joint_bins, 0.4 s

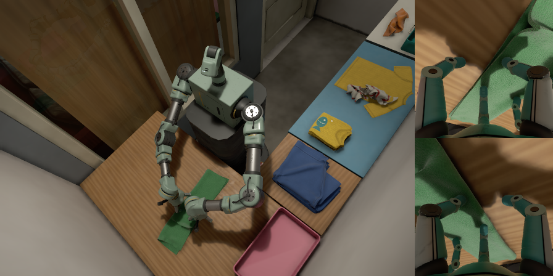R joints 66 -12 -69 48 93 -111 -125, 551 104 803, -1 2 -100, -81 -58 -1, 74, tips 0 -45 147, 39 23 147, -39 23 146. L joints 80 41 -99 90 -123 87 2, 527 245 803, 0 -2 -100, 92 -39 0, 74, tips 0 45 146, 39 -23 147, -39 -23 146. Torso joints 357. Base. Camera 542 605 2204, -24 -41 -88, -67 73 -16

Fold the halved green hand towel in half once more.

127 127 128 126 126 130 126 133 128 128 128 128 128 128 128 128 128 127 127 128 126 128 127 128 133 128 128 128 128 128 128 127 129 128 128 128 128 128
